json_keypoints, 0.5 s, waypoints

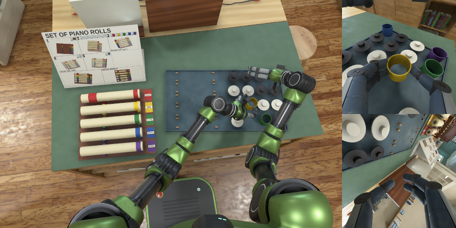R 641 -383 161, 54 73 -43, -34 65 68, 17, tips 0 -18 145, 12 17 147, -12 16 147. L 508 -372 69, 36 -74 -56, -90 -44 1, 42, tips 0 30 145, 12 -30 147, -12 -29 146. Base. Camera 159 47 1194, 30 -3 -95, -12 -99 0
{"right": {"points": [576.4, -469.8, 212.9, 647.0, -394.7, 148.7, 634.3, -370.4, 173.9], "thumb": [0.0, -17.7, 145.3], "index": [11.5, 16.8, 146.8], "middle": [-11.5, 16.4, 146.5]}, "left": {"points": [464.2, -283.3, 136.4, 479.7, -386.1, 68.9, 535.3, -358.7, 68.3], "thumb": [0.0, 29.5, 145.0], "index": [11.5, -30.4, 146.7], "middle": [-11.5, -28.8, 146.5]}, "base": [0.0, 0.0, 0.000]}

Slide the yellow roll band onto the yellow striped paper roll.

{"right": {"points": [576.1, -469.7, 213.0, 646.8, -394.7, 148.7, 634.0, -370.3, 174.0], "thumb": [0.0, -17.3, 145.9], "index": [11.5, 16.7, 146.8], "middle": [-11.5, 16.7, 146.6]}, "left": {"points": [531.2, -189.5, 218.1, 549.7, -273.6, 131.2, 580.7, -240.4, 118.6], "thumb": [0.0, 18.5, 142.4], "index": [11.5, -20.4, 144.7], "middle": [-11.5, -21.0, 144.7]}, "base": [0.0, -0.1, 0.000]}
